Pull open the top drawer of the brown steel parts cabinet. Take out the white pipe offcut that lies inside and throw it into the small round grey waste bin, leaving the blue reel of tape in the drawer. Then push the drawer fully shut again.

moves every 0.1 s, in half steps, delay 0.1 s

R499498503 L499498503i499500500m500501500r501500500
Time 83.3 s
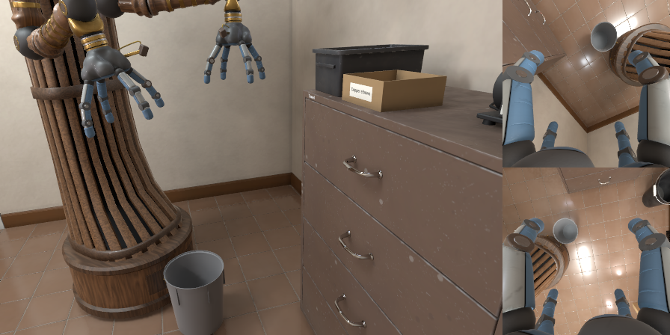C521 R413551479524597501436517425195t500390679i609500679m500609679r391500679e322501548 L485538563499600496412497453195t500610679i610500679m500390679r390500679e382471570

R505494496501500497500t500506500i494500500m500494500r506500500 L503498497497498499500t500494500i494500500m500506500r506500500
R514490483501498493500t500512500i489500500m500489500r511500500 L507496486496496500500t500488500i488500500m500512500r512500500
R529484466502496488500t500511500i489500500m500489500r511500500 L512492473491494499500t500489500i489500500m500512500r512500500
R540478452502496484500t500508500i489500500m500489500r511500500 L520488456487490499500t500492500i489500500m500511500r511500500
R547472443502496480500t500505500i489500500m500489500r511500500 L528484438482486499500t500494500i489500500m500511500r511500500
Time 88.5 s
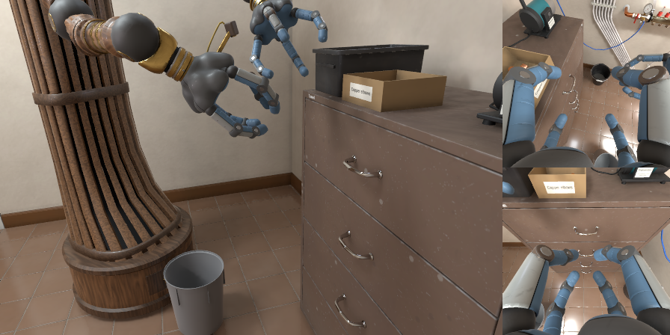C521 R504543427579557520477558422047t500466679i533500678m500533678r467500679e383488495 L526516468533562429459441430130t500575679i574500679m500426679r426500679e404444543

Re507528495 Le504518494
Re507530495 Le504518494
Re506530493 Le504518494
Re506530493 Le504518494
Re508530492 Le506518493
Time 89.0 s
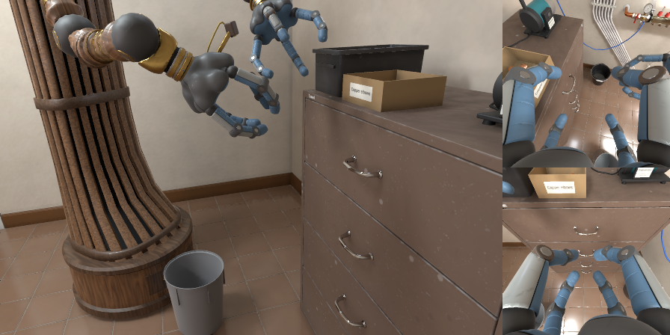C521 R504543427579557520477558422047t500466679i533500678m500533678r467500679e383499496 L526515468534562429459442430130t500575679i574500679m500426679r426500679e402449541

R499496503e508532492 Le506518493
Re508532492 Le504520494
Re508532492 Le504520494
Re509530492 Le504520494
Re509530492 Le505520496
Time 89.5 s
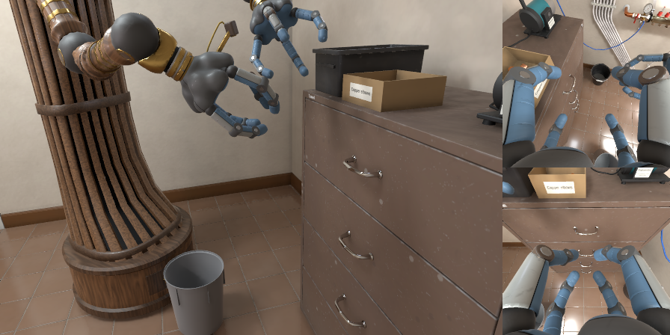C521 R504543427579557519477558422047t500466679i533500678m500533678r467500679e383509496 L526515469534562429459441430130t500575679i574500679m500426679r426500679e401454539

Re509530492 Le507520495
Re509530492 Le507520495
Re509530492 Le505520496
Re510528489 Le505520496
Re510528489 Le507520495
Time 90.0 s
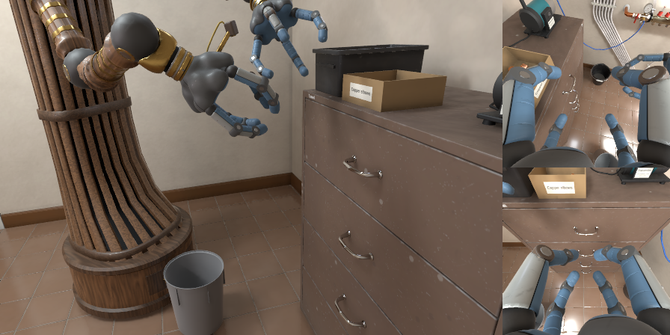C521 R504543427579557520477558422047t500466679i533500678m500533678r467500679e384520495 L526515468534562429459442430130t500575679i574500679m500426679r426500679e400459537

Re510528489 Le507520495
Re511528491 Le507520497
Re510526489 Le507520497
Re510526489 Le507520497
Re510526489 Le507518497
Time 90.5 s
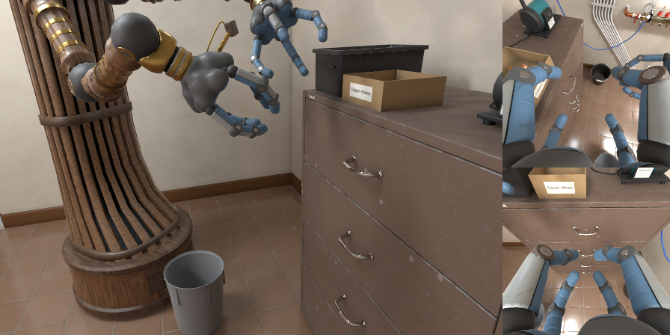C521 R504543427579557519477558422047t500466679i533500678m500533678r467500679e386529493 L526515469534562429459442430130t500575679i574500679m500426679r426500679e399464536

Re510526489 Le507518497
Re512526488 Le507520497
Re512526488 Le508522499
Re512524488 Le508522499
Re512524488 Le508520499
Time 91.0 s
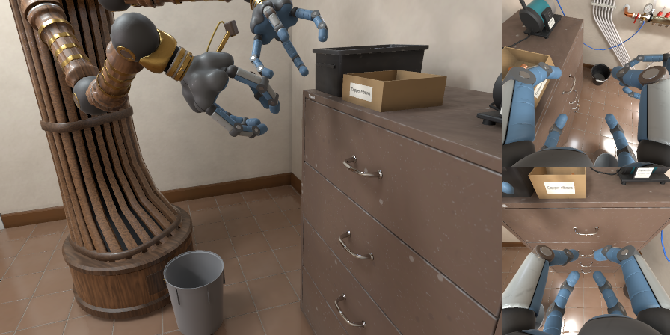C521 R504543427580557520477558422047t500466679i533500678m500533678r467500679e388538492 L526515469533562429459441430130t500575679i574500679m500426679r426500679e399469535

Re512524488 Le508520499
Re512524488 Le508520499
Re512524488 Le508520499
Re512524488 Le508520499
R499498503e512522488 Le509520501
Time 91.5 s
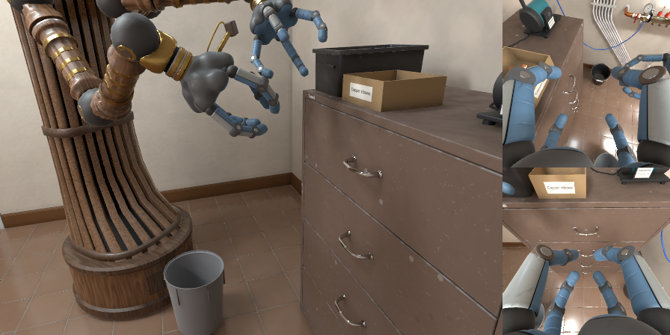C521 R504543427580557520477558422047t500466679i533500678m500533678r467500679e391546489 L526515468533562429459441430130t500575679i574500679m500426679r426500679e399474535

Re512520488 Le509520501
Re512520488 Le509520501
Re512520488 Le509520501
Re510516489 Le509518501
Re509514490 L499498503e509516501
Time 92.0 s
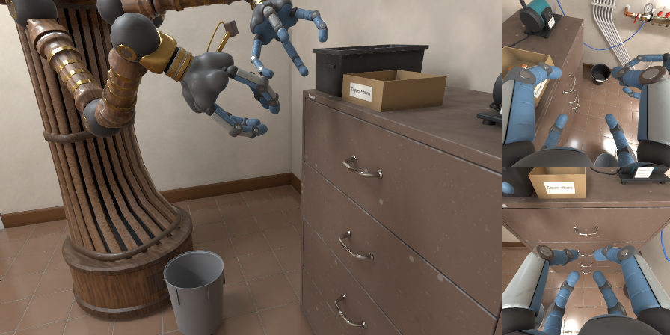C521 R504543427580557520477558422047t500466679i533500678m500533678r467500679e394553487 L526515469534562429459442430130t500575679i574500679m500426679r426500679e399479534

Re507512491 Le509514501
Re508510492 Le509514501
R499498503e508508492 Le509514501
Re506508493 Le509514501
Re506508493 Le509512501
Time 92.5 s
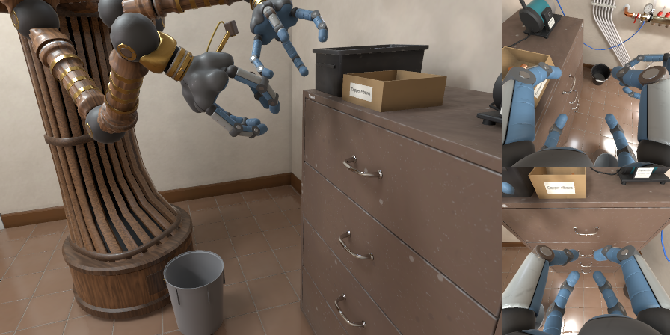C521 R504543427580557520477558422047t500466679i533500678m500533678r467500679e395557485 L526515469534562429459441430130t500575679i574500679m500426679r426500679e399482534

L499500503
Re504504494 Le509508501
R499498503
Re505504496 Le507510501
hold
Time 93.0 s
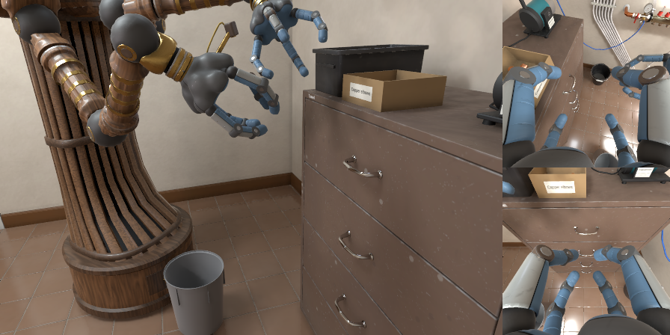C521 R504543427580557520477558422047t500466679i533500678m500533678r467500679e396559484 L526516468534562429459441430130t500575679i574500679m500426679r426500679e399483534

hold
hold
hold
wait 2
R499496503e504502494 Le509508501
Re506504493
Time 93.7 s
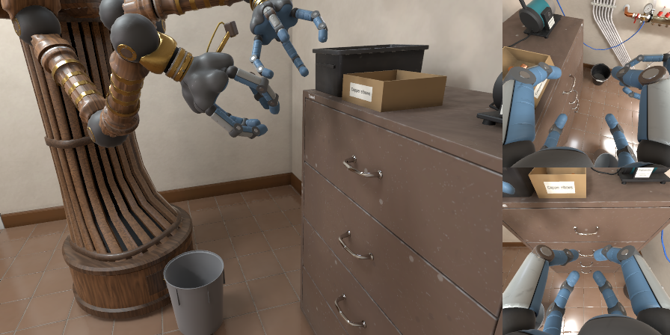C521 R504543427580557520477558422047t500466679i533500678m500533678r467500679e397559484 L526516468534562429459441430130t500575679i574500679m500426679r426500679e399484534

Re508506492 L500496504e509512501
Re508508492 Le509512501
Re509512490 Le510516502
Re510514489 L499496503e510518502
Re512514488 Le510520502
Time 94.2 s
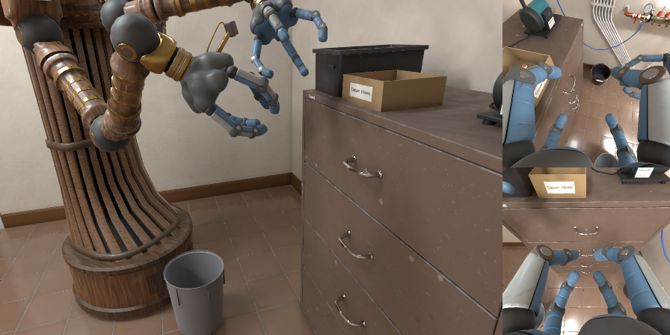C521 R504543427580557520477558422047t500466679i533500678m500533678r467500679e398562482 L526516469534562429459441430130t500575679i574500679m500426679r426500679e400486535

Re512514488 Le512520502
Re512514488 Le512520503
Re512516486 Le512522503
Re512516486 Le512524503
Re512514486 Le512522503
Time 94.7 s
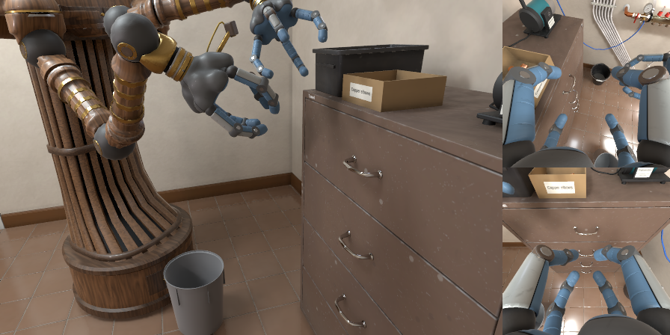C521 R504543427579557520477558422047t500466679i533500678m500533678r467500679e401567480 L526516469533562429459442430130t500575679i574500679m500426679r426500679e401491535

Re510514489 Le512522503
Re510514489 Le512522503
Re509512490 L499498503e512520503
Re507510491 Le512518503
R500498504e506508493 Le512516503
